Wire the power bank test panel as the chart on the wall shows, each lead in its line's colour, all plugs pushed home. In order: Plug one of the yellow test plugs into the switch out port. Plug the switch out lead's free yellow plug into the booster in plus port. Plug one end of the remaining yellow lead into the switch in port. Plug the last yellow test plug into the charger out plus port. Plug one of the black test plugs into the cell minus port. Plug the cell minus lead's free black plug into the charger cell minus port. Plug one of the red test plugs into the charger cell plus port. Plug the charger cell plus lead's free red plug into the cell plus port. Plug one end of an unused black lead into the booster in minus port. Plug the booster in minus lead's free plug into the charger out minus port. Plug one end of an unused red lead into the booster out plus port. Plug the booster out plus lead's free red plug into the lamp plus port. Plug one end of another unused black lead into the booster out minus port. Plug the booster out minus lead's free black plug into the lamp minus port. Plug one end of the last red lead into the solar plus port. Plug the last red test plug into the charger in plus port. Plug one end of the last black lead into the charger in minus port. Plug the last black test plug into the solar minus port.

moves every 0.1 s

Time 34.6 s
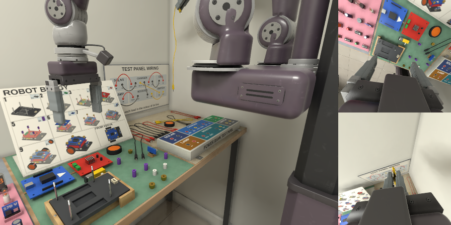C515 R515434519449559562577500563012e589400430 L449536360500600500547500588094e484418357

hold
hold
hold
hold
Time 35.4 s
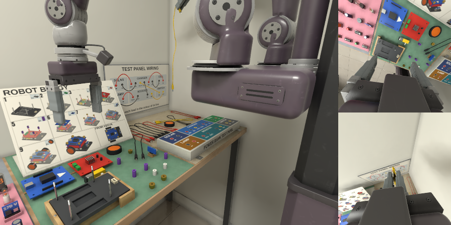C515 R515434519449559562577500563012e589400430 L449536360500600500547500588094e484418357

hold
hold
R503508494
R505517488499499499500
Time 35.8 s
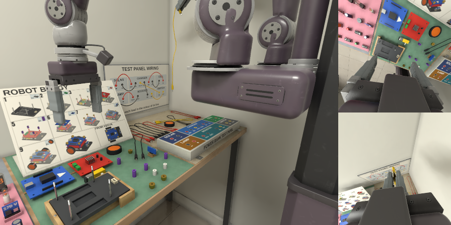C515 R516437517449559562577500564012e589400429 L449536360500600500547500588094e484418357

R508520483497498498500
R509520479497498498500
R510520475497498498500
R511520472497497498500e513496485
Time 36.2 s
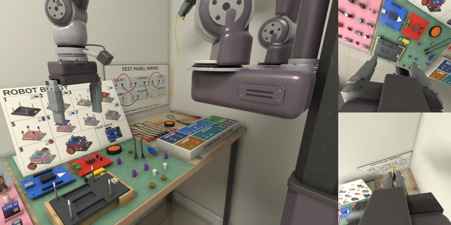C515 R519446508449563558575500566012e593400424 L449536360500600500547500588094e484418357

R513521469497497497500
R514520468498497497500
R514520467497496498500
R513520467497496498500
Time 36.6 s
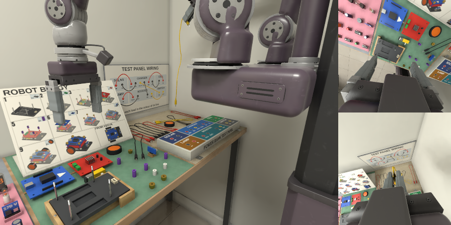C515 R524455494448567554572500570012e600399417 L449536360500600500547500588094e484418357

R513521469497496497500
R511521471497496497500
R510520475497496497500
R508520479497497497500
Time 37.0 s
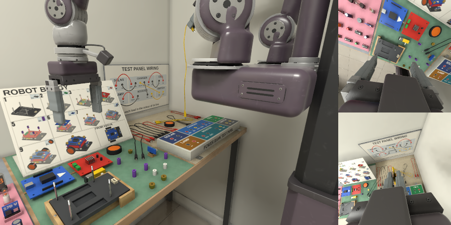C515 R529464483448570549568500573012e606399412 L449536360500600500547500588094e484418357

R507521483497498498500
R505522487497498498500
R503528493497498497500
R501534498497499496500
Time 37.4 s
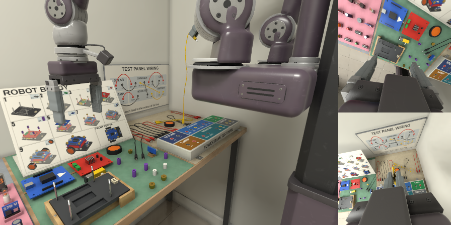C515 R530475478450574544566500575012e605399412 L449536360500600500547500588094e484418357

R499535505497501496500
R497534512497502497500
R495532521496503496500
R493532529495504495500
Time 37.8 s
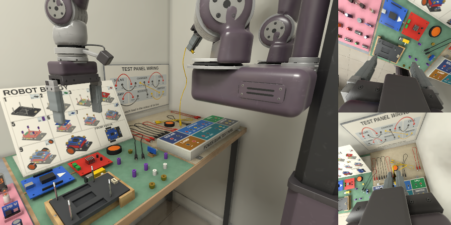C515 R528489485456580542569500573012e594399423 L449536360500600500547500588094e484418357

R491536532495504495500
R491540532496503495500
R491541532496503494500
R491540532496502494500
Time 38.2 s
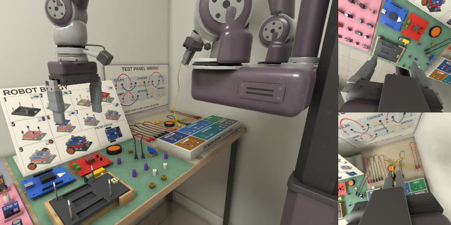C515 R523506498465586537572499570012e577405441 L449536360500600500547500588094e484418357

R492541532496502495500
R492541532496502495500
R491540532495502495500
R491540531495502495500
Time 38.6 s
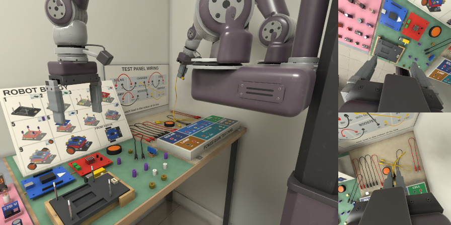C515 R519524511473591531573498568012e565417458 L449536360500600500547500588094e484418357

R493541530496502495500
R496542529496502495500
R502543527496502496500
R508545523495502496500
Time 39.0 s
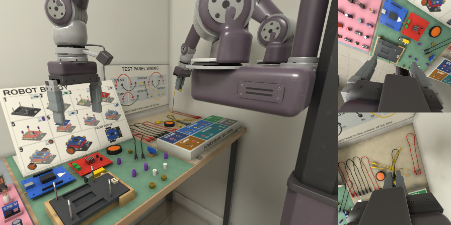C515 R518543523481595525575498566012e557434471 L449536360500600500547500588094e484418357

R517545517495502495500
R524545511496502495500
R531542504497501496500
R536538496498501497500
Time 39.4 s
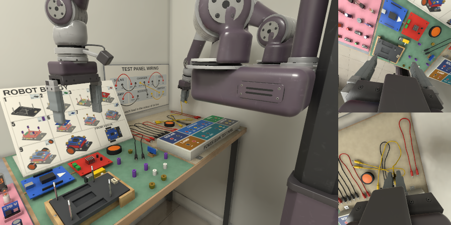C515 R528562527488598518576497565012e557449481 L449536360500600500547500588094e484418357

R539534488499501498500
R539529484
R534524485501500499500
R527518488
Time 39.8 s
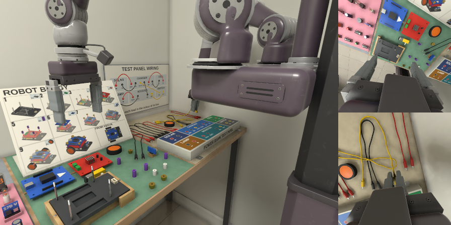C515 R543575521490598519576496564012e562455485 L449536360500600500547500588094e484418357

R515509493
R506502497
R502499499
hold
R501499500
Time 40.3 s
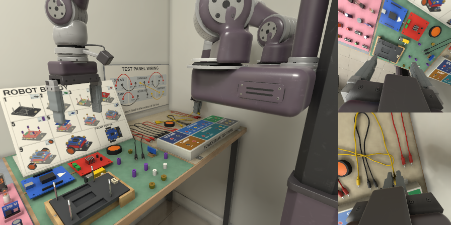C515 R545576520490598519576495564012e563456485 L449536360500600500547500588094e484418357

hold
hold
hold
R511507499500501500496
R521514499500502500509
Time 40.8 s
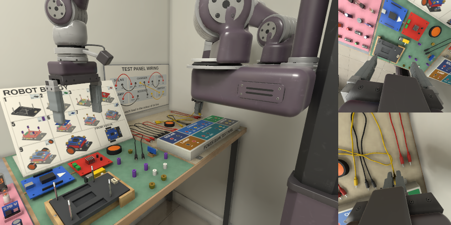C515 R548578519491598519577495563011e564457486 L449536360500600500547500588094e484418357

R519513497500503500500
R514507495500502500500e502503508 Le501500500
R510500493
R507496493
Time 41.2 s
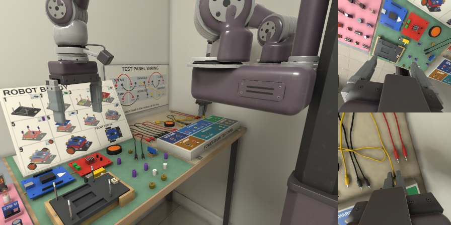C515 R553581518492598519578495562012e566459488 L449536361500600500547500588094e484418357

R505493493500501500500
R505491493
R507491491499500499500
R507491492
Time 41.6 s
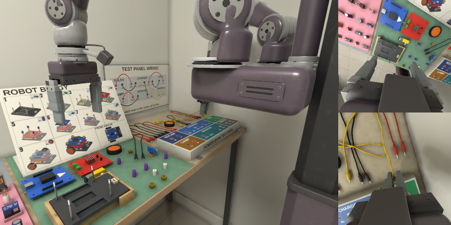C515 R555577515492598519579494561012e567455488 L449536360500600500547500588094e484418357

R506492493
R505494494
R504495496
R503495497
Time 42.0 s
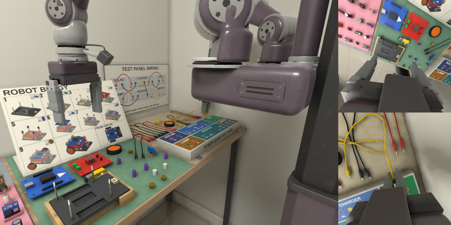C515 R557575513492598519579494561012e568452487 L449536360500600500547500588094e484418357

R502487498
R503479498500501500500
R517480489500507501500
R534487477499514502500
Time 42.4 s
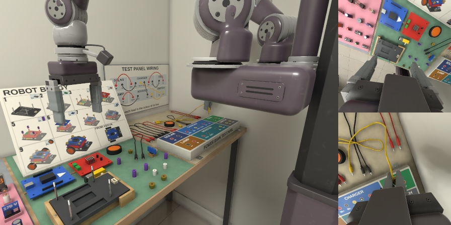C515 R561568509492598520583495556012e570445485 L449536360500600500547500588094e484418357

R543494471499517502500
R546498471499518501500
R547501471499519500500
R544502472500519500500
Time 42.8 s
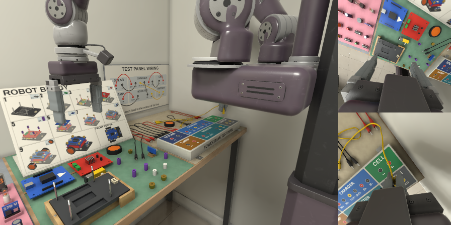C515 R581568497496598520595498532012e582442485 L449536360500600500547500588094e484418357

R531506479500518501500
R518509488500516502500
R508507495499510501500
hold
